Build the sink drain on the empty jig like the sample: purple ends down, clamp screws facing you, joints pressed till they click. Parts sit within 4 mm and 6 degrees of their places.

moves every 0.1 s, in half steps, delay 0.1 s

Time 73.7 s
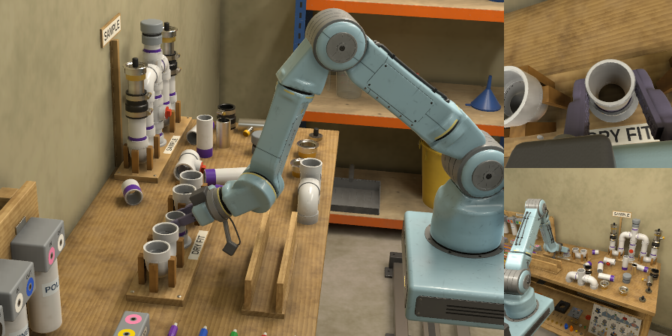C525 R465710625414550512515503599040e542611622

hold
hold
hold
hold
hold
hold
R500500500500500500517
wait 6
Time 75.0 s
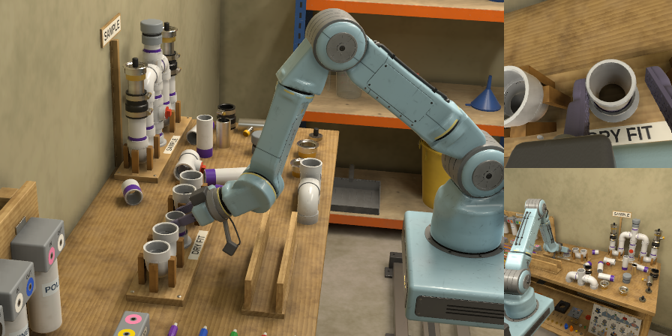C525 R465710624414550512515503599057e542611622

R500498500
R500496498
R500478498
R500452498
R500432502494500499500
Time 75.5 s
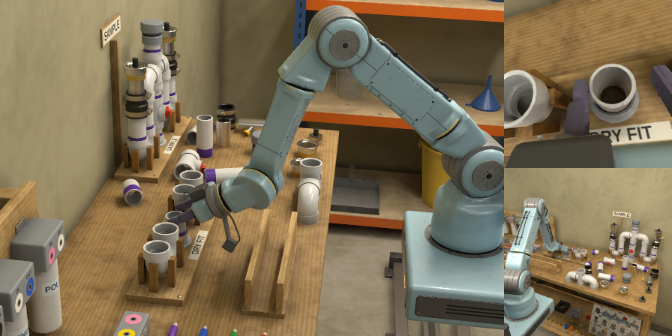C525 R465705624414550512515503599057e545607622

R499428508481500497500
R498438523470500493500
R494454537466500491500
R492468548464502490500
R493476556464504488500
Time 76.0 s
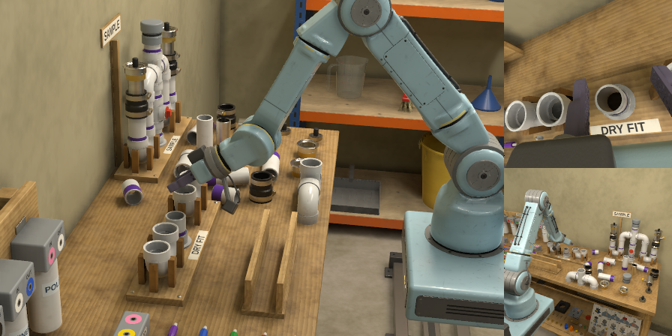C525 R464690631418557499517527595057e555597639

R494484560465506486500
R494490564467508483500
R493494568470510481500
R493494570472512480500
R493498570474516478500
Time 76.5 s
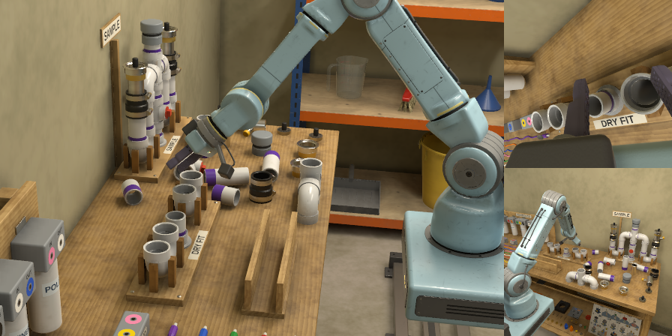C525 R463687649427567487532550581057e560599665

R494500572478520477500
R493502568484522476500
R493504570488524476500
R495506568492528477500
R495506566496530478500
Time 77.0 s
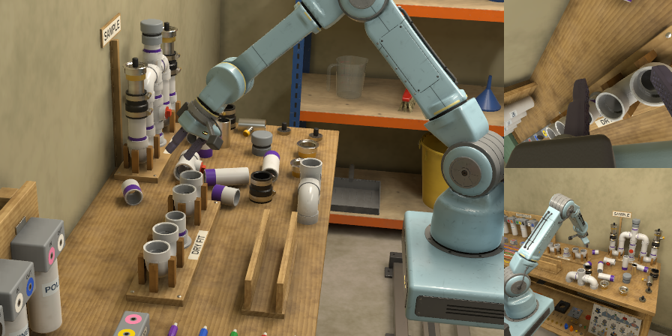C525 R461688669441580491559551562057e559602670

R494506562501530480500
R494510562503532481500
R495512558505534483500
R497512555507534483500e466518467
R497512553510532484500
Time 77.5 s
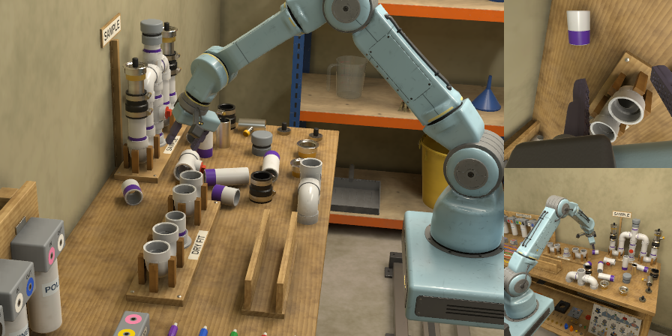C525 R460690685455589509583537541057e551605661

R497518553512534486500
R498522549514534488500
R498524547514534488500
R499528543514532489500
R498532539515532491500
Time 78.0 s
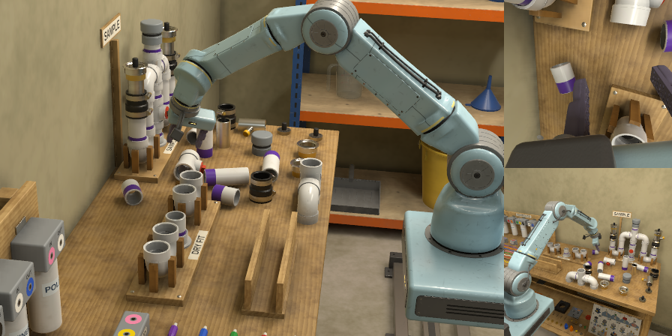C525 R460696698473591531596523516057e540614652

R500534536517534493500
R500536535517534493500
R499536531515528493500
R501536528513522494500
R500534522510516496500
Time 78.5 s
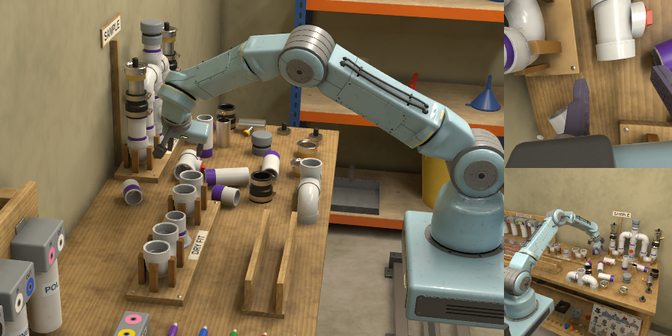C525 R460706707490586549598516491057e529629645

R498530514
R500522510
hold
R500502500
hold
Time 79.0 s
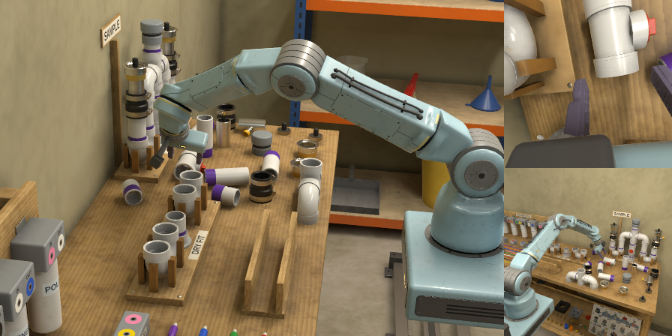C525 R459710710492585551598516489057e527633646

hold
R500508502
R499520506500500502500
R499530508
R499532508
R497532509
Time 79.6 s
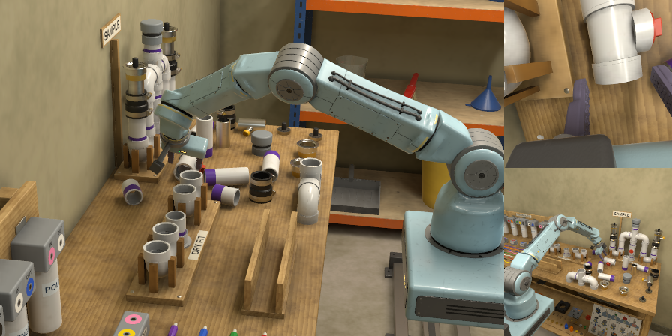C525 R459716711491585551598517488057e526637647

R498534511
R501528508
R503520506
R502510502
hold
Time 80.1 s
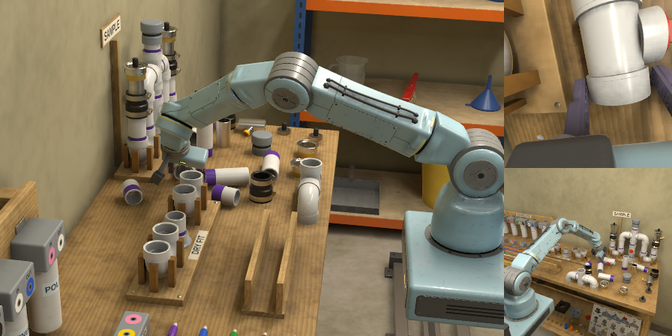C525 R459722713491585551598517489057e525641648

hold
hold
R500500500500500500478
hold
hold
hold
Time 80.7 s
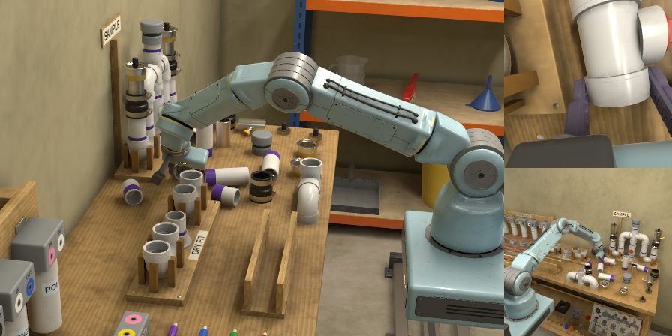C525 R459722713491585551598517489051e525641648

hold
hold
R500492500
R500462500496500501500
R499428496490500500500
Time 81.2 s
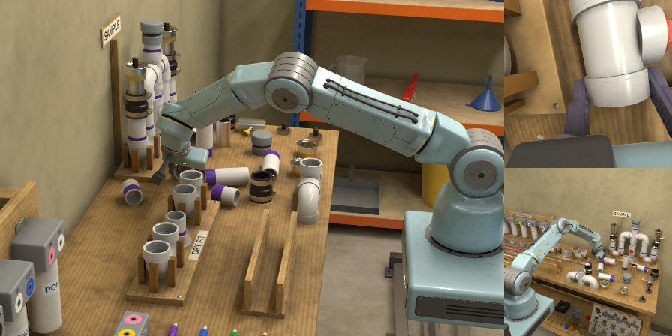C525 R459721713491586551598517489050e526639649

R499410482478498502500
R499410470466498504500
R500412464462498502500
R499416460462496502500
R500422453462496502500
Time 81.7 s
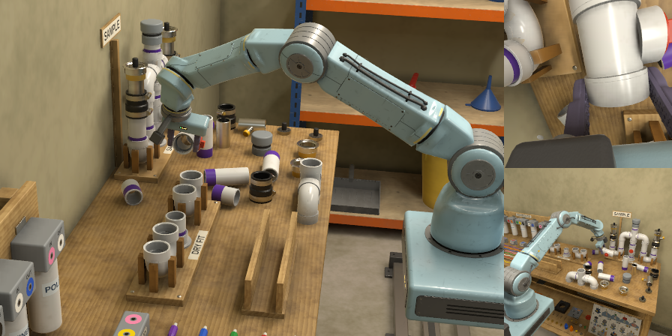C525 R459698706489596527598515486050e535624657

R502428451460496503500
R501440445460496503500
R500446437462498502500
R500456427462498502500
R501466423462496502500
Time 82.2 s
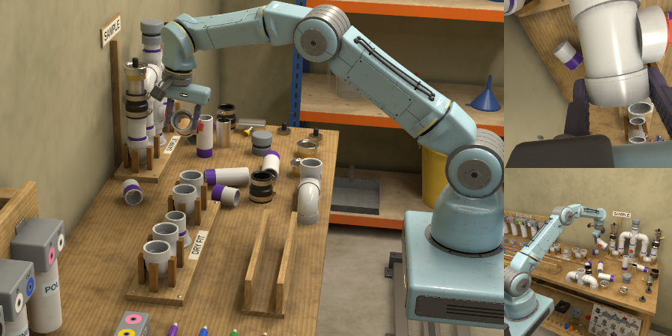C525 R459680690486599491598513483050e540618662

R501476421462496502500
R500484417460496501500
R502490415460496501500
R502494415462498500500e510494511
R504498412462498500500
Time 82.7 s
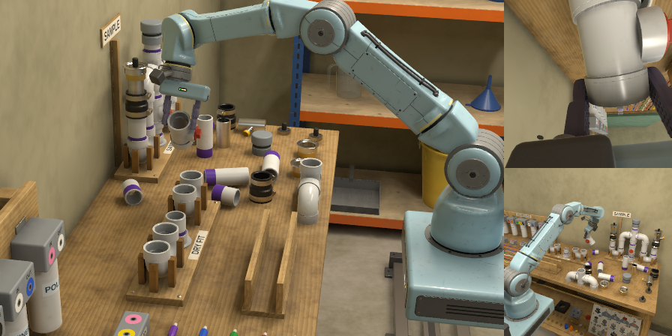C525 R460675668485588456598508483050e543615664

R502500415462496502500
R502502413462496502500
R503504406462496500500
R504508404462496500500
R503518408464496500500
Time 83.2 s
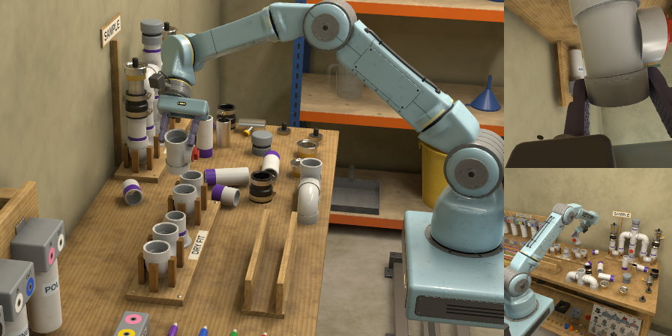C525 R460675643485567427599504483050e543616664

R502532427469496499500
R501544447476498500500
R501544471
R502534489496500501500
R502516498
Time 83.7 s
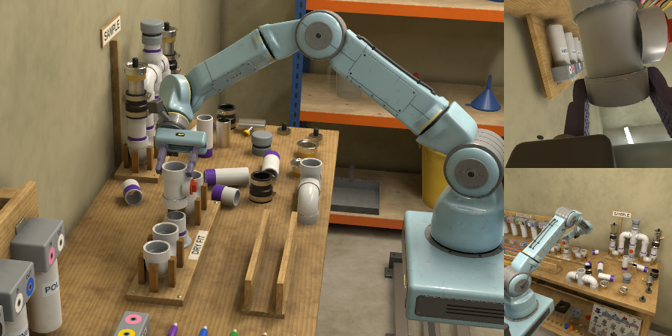C525 R460684628487550414599500485050e539622666

hold
hold
R500500500
R500506498502500498500
R502512498
R502514498
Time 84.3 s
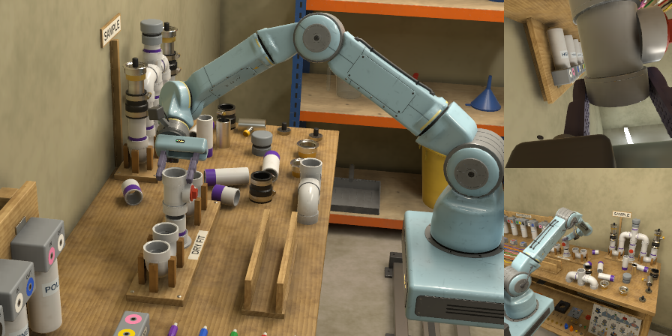C525 R461687627487550414599500485050e538623665

R500512500
R500514500
R500516500
R500516500
R500518500
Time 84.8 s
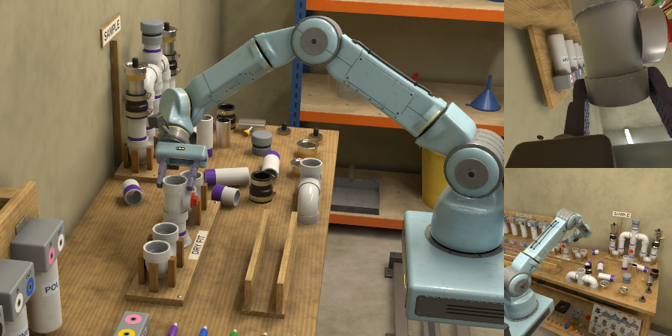C525 R461691627487550414599500485050e537625666

R500520500
R500520500502498502500
R500522500
R498530500504500501500
R498536500505500503500
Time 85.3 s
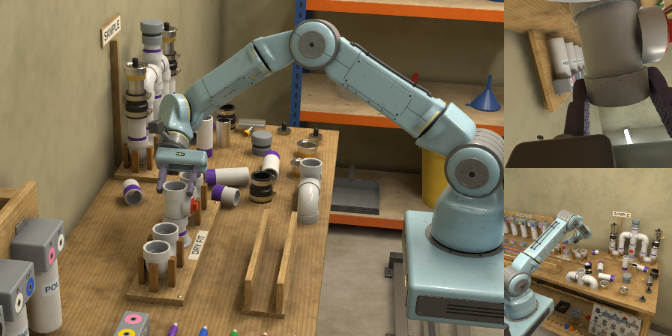C525 R461693627488550414599500486050e536626666

R498538498
R498538498507500505500
hold
hold
R500524500505500503500
